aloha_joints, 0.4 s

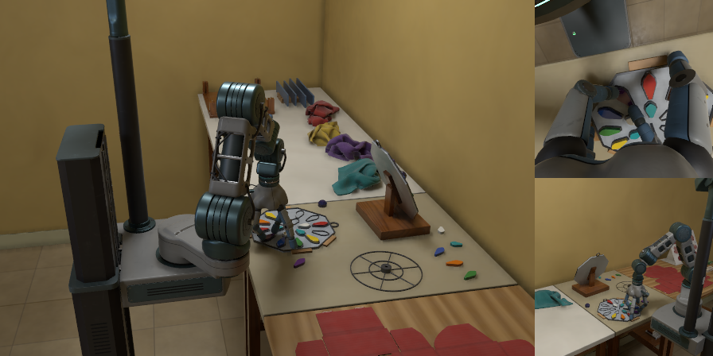R joints 58 -119 19 121 0 40 27, 308 150 28, 0 0 -100, 82 57 0, 28, tips 0 -24 156, 98 0 156, 0 23 156, -98 0 156. Torso joints 576. Base. Camera 20 -1304 884, 17 89 -42, 98 -19 0
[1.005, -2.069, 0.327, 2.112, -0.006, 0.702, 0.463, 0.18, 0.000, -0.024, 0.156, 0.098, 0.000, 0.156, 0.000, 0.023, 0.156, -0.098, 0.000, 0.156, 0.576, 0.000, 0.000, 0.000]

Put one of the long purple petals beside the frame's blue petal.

[1.003, -2.066, 0.303, 2.110, -0.006, 0.729, 0.462, 0.30, 0.000, -0.034, 0.157, 0.120, 0.000, 0.142, 0.000, 0.034, 0.157, -0.120, 0.000, 0.142, 0.576, 0.000, 0.000, 0.000]
